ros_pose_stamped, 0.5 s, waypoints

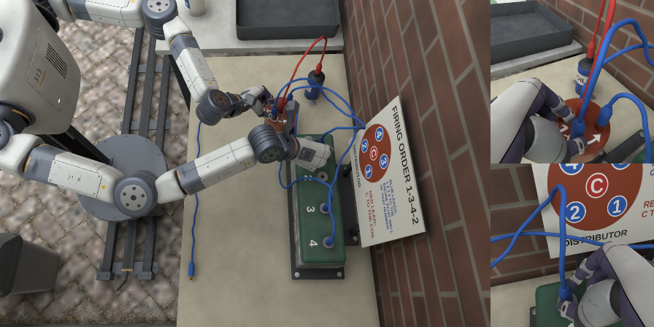R 845 -153 163, 31 53 -79, 87 -49 1, 5, tips 15 32 124, 16 61 125, 6 45 63, -10 43 56, -22 42 51. L 717 -37 146, 62 -16 -77, -25 -97 0, 6, tips 16 -31 124, 16 -60 126, 6 -45 63, -10 -43 56, -22 -42 51. Base. Camera 666 -543 1031, -3 36 -93, 100 0 -3
right_pose: {position: {x: 0.8451, y: -0.1533, z: 0.1634}, orientation: {x: -0.816, y: -0.479, z: -0.281, w: 0.159}}
right_gripper: {position: 0.0054}
right_thumb: {thumb_x: 0.0151, thumb_y: 0.0323, thumb_z: 0.1243}
right_index: {index_x: 0.0162, index_y: 0.0605, index_z: 0.1254}
right_middle: {middle_x: 0.0063, middle_y: 0.0450, middle_z: 0.0626}
right_ring: {ring_x: -0.0104, ring_y: 0.0429, ring_z: 0.0558}
right_little: {little_x: -0.0219, little_y: 0.0418, little_z: 0.0506}
left_pose: {position: {x: 0.7169, y: -0.0371, z: 0.1463}, orientation: {x: 0.932, y: -0.119, z: 0.338, w: 0.044}}
left_gripper: {position: 0.0060}
left_thumb: {thumb_x: 0.0157, thumb_y: -0.0315, thumb_z: 0.1240}
left_index: {index_x: 0.0161, index_y: -0.0600, index_z: 0.1259}
left_middle: {middle_x: 0.0063, middle_y: -0.0450, middle_z: 0.0629}
left_ring: {ring_x: -0.0100, ring_y: -0.0434, ring_z: 0.0556}
left_little: {little_x: -0.0218, little_y: -0.0422, little_z: 0.0507}
base: {forward: 0.0000, left: 0.0000, turn_left: 0.000}

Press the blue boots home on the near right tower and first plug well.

right_pose: {position: {x: 0.8451, y: -0.1532, z: 0.1702}, orientation: {x: -0.816, y: -0.479, z: -0.281, w: 0.159}}
right_gripper: {position: 0.0137}
right_thumb: {thumb_x: 0.0151, thumb_y: 0.0270, thumb_z: 0.1243}
right_index: {index_x: 0.0145, index_y: 0.0663, index_z: 0.1254}
right_middle: {middle_x: 0.0064, middle_y: 0.0436, middle_z: 0.0715}
right_ring: {ring_x: -0.0104, ring_y: 0.0403, ring_z: 0.0636}
right_little: {little_x: -0.0209, little_y: 0.0393, little_z: 0.0574}
left_pose: {position: {x: 0.7180, y: -0.0368, z: 0.1556}, orientation: {x: 0.934, y: -0.120, z: 0.335, w: 0.043}}
left_gripper: {position: 0.0148}
left_thumb: {thumb_x: 0.0154, thumb_y: -0.0263, thumb_z: 0.1240}
left_index: {index_x: 0.0149, index_y: -0.0669, index_z: 0.1256}
left_middle: {middle_x: 0.0063, middle_y: -0.0435, middle_z: 0.0705}
left_ring: {ring_x: -0.0100, ring_y: -0.0409, ring_z: 0.0634}
left_little: {little_x: -0.0209, little_y: -0.0396, little_z: 0.0574}
